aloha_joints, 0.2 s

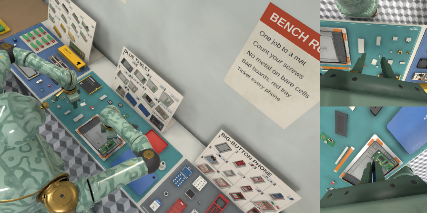R joints 96 22 -105 106 110 -90 -34, 429 -59 70, 0 0 -100, -57 -82 0, 11. L joints 84 52 -89 122 110 -104 93, 406 210 85, 0 0 -100, 18 98 0, 43. Torso joints 296. Base. Camera 57 -499 1282, 48 27 -84, 68 -72 15
[1.470, 0.913, -1.547, 2.134, 1.915, -1.817, 1.615, 0.39, 1.683, 0.390, -1.824, 1.854, 1.914, -1.575, -0.586, 0.10, 0.296, 0.000, 0.000, 0.000]

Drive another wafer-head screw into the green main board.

[1.470, 0.913, -1.547, 2.133, 1.916, -1.817, 1.615, 0.39, 1.729, 0.370, -1.882, 1.848, 1.921, -1.512, -0.085, 0.00, 0.296, 0.000, 0.000, 0.000]
